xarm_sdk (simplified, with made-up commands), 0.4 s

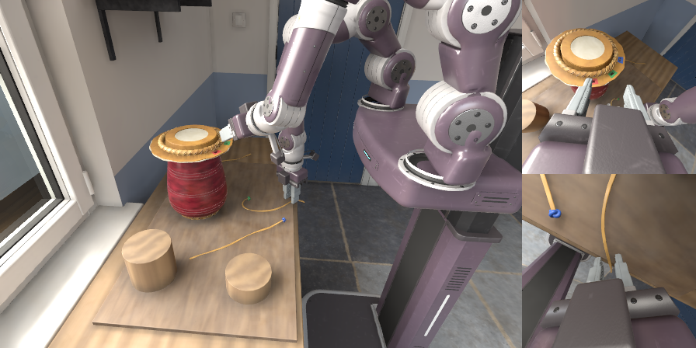R 303 -118 36, -6 -6 -100, 71 -71 -1, 24. L 464 10 318, 51 -68 -53, -80 -60 0, 60. Base. Camera 358 675 616, 5 -85 -53, -100 -8 2
right.set_servo_cartesian([303.4, -117.9, 35.9, -179.7, 4.8, 44.9])
right.set_gripper_position(214)
left.set_servo_cartesian([463.6, 9.9, 318.4, 179.5, -57.7, -52.6])
left.set_gripper_position(540)
base.move(0.0, 0.0, 0.0)

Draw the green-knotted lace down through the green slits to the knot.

right.set_servo_cartesian([303.5, -117.1, 33.8, -179.7, 4.7, 44.9])
left.set_servo_cartesian([463.7, 9.9, 318.3, 179.5, -57.7, -52.5])
base.move(-0.1, 0.2, 0.0)
